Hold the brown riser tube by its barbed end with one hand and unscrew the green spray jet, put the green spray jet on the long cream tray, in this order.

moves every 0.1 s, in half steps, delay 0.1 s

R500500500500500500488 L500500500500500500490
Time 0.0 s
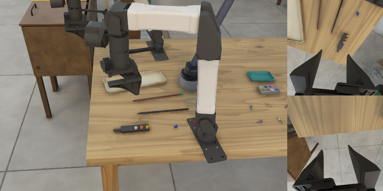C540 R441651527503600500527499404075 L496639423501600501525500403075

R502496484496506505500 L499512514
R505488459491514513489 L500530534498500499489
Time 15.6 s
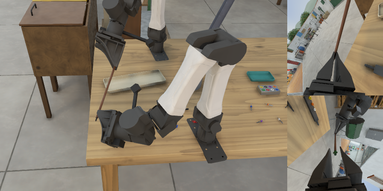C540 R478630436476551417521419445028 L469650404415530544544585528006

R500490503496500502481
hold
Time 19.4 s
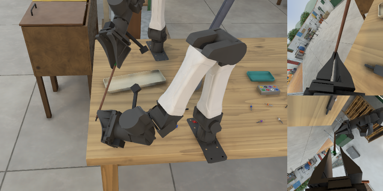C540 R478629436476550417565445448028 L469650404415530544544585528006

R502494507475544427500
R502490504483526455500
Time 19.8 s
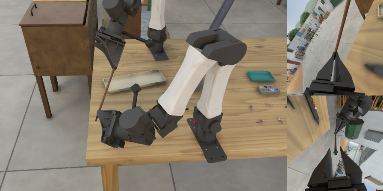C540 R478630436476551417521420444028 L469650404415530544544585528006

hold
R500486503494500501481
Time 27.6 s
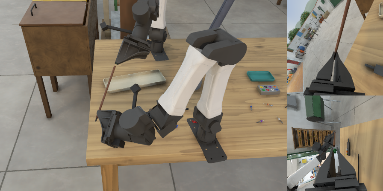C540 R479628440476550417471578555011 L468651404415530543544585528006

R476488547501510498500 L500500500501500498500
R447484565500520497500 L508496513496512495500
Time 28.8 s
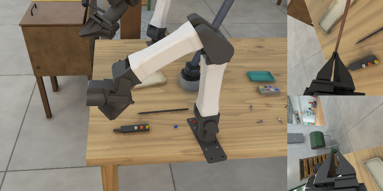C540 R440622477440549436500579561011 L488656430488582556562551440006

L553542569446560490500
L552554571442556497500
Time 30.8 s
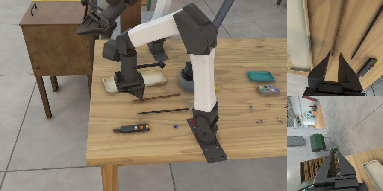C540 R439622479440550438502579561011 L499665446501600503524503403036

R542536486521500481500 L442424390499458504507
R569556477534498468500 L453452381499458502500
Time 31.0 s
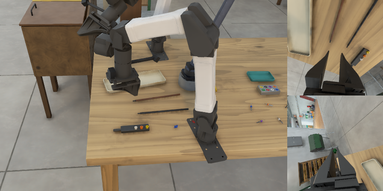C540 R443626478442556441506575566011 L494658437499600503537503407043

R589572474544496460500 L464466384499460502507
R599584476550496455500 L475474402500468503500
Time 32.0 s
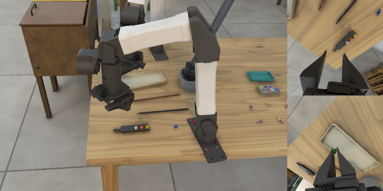C540 R478665472497600498527503596011 L488654416499600502559502419050

R507518498
R502506497502498497500
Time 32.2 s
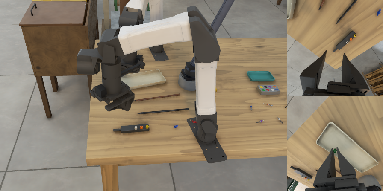C540 R478667472499600500528500596011 L488654416499600502559502419050

hold
hold
R502516501
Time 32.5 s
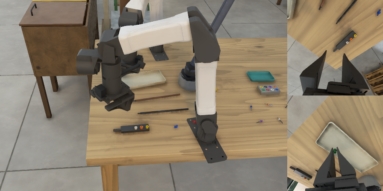C540 R478667472500600500526500597011 L488654416499600502559502419050

R504530501503500500500
R505546504
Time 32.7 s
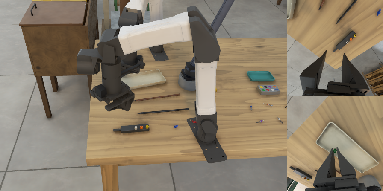C540 R479668471500600500526500597011 L488654416499600502559502419050

R505554506
R504546505
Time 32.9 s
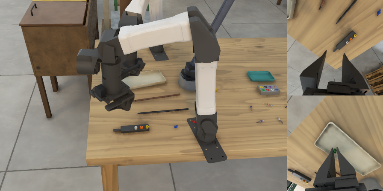C540 R479672472500600500526500597011 L488654416499600502559502419050

R502532504
hold
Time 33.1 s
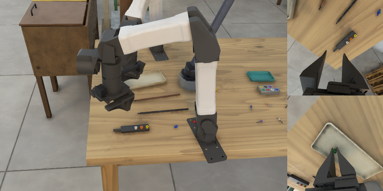C540 R479675472500600501526499597011 L488654416499600502559502419050

hold
hold
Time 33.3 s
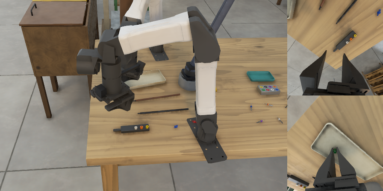C540 R479675472500600501526500597011 L488654416499600502559502419050

R500512503503500500507
hold
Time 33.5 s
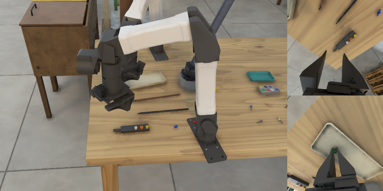C540 R479675472500600501526499597018 L488654416499600502559502419050

R502504501
R499472502500500500500
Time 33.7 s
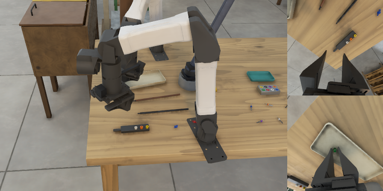C540 R479675472500600501526499597018 L488654416499600502559502419050

R495436504496500502516
R493398510
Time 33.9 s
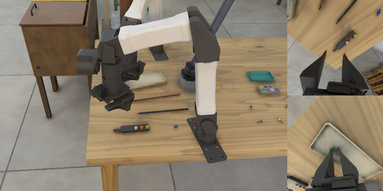C540 R479672473501600502526498596034 L488654416499600502559502419050

R489378522492498504516
R487392531
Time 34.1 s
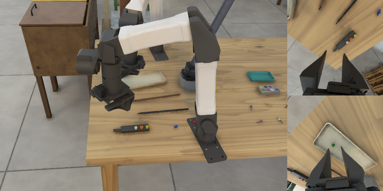C540 R478662475500600501526499597050 L488654416499600502559502419050

R491424533
R495458524
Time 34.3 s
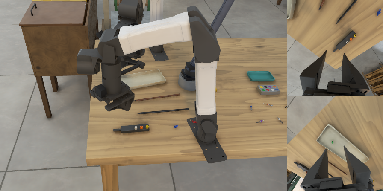C540 R477655478499600499526501597050 L488654416499600502559502419050

R497478510500500500500
hold
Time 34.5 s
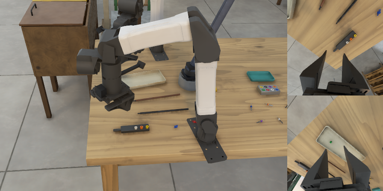C540 R477654479500600500526500597050 L488654416499600502559502419050

hold
R496490499
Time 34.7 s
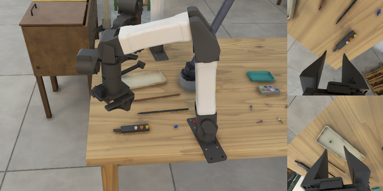C540 R477653479500600500526500597050 L488654416499600502559502419050

hold
hold
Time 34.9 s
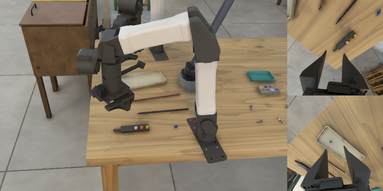C540 R477653479500600500526500597050 L488654416499600502559502419050

hold
hold
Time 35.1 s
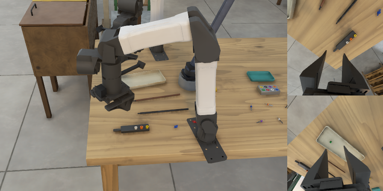C540 R477653479500600500526500597050 L488654416499600502559502419050

hold
hold
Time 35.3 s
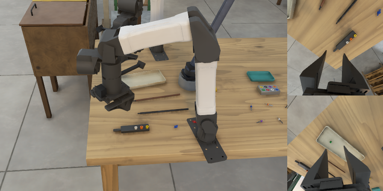C540 R477653479499600500526500597050 L488654416499600502559502419050

hold
hold
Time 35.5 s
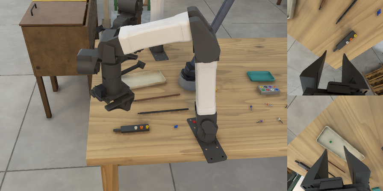C540 R477653479499600500526500597050 L488654416499600502559502419050

hold
hold
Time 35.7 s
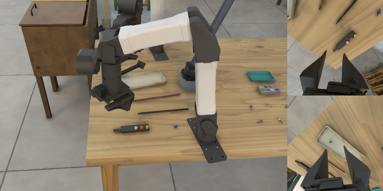C540 R477653479499600500526500597050 L488654416499600502559502419050

hold
hold
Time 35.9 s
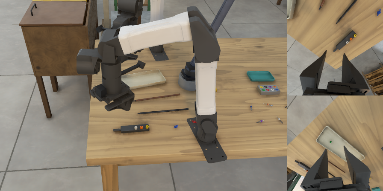C540 R477653479499600500526500597050 L488654416499600502559502419050

hold
hold
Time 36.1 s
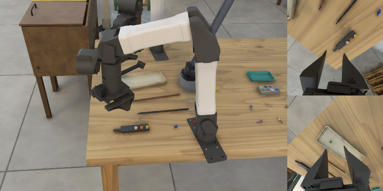C540 R477653479499600500526500597050 L488654416499600502559502419050

done
